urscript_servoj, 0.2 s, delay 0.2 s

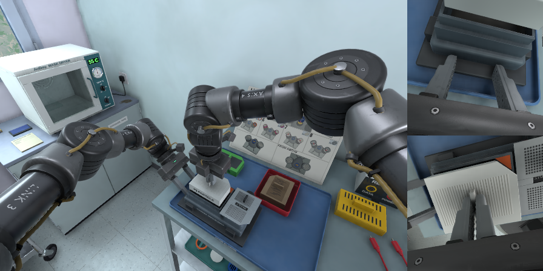R joints 106 -9 -115 78 -69 14 28, 551 13 987, 12 -7 -99, -51 -86 0, 5. L joints 82 9 -126 40 -36 71 -152, 600 88 889, -39 -67 -64, -86 51 0, 49. Torso joints 770. Base. Camera 134 6 1479, 79 6 -61, 7 -100 0
servoj([1.8477, -0.1502, -2.0148, 1.3667, -1.2096, 0.2407, 0.4810]) # right
rq_move(244) # right
servoj([1.4390, 0.1550, -2.2022, 0.6945, -0.6235, 1.2409, -2.6608]) # left
rq_move(141) # left
set_torso([0.770])
set_base([0.000, 0.000, 0.0000])

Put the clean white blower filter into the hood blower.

servoj([1.8356, -0.1519, -2.0234, 1.3547, -1.2034, 0.2362, 0.4702]) # right
rq_move(255) # right
servoj([1.4285, 0.1477, -2.2109, 0.6821, -0.6169, 1.2338, -2.6631]) # left
